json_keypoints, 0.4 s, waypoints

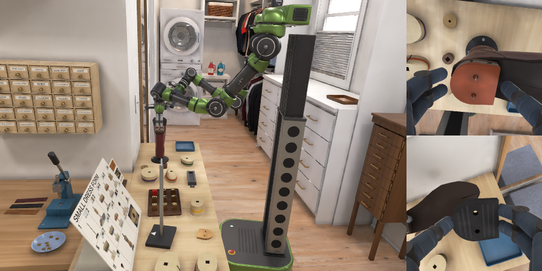R 620 -182 316, 51 4 -86, -6 -100 -8, 52, tips 0 -34 144, 12 35 146, -12 35 146. L 640 26 231, 0 1 -100, 20 -98 -1, 67, tips 0 43 145, 12 -42 147, -12 -42 147. Base. Camera 254 1651 770, 7 -94 -33, -99 -9 5
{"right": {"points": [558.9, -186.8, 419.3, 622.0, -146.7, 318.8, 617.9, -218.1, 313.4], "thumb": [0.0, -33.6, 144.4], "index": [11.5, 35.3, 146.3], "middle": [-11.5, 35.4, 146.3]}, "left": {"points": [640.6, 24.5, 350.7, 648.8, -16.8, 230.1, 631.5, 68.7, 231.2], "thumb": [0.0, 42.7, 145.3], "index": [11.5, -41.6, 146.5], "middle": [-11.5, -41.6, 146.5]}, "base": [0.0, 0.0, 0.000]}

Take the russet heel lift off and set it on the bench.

{"right": {"points": [560.0, -186.1, 419.8, 621.6, -153.2, 318.1, 618.5, -210.3, 313.9], "thumb": [0.0, 6.5, 127.4], "index": [11.5, -0.7, 134.3], "middle": [-11.5, -0.7, 134.3]}, "left": {"points": [640.3, 24.2, 351.5, 645.6, -3.4, 231.2, 634.4, 54.8, 231.9], "thumb": [0.0, 30.7, 145.3], "index": [11.5, -32.2, 145.9], "middle": [-11.5, -31.8, 145.9]}}
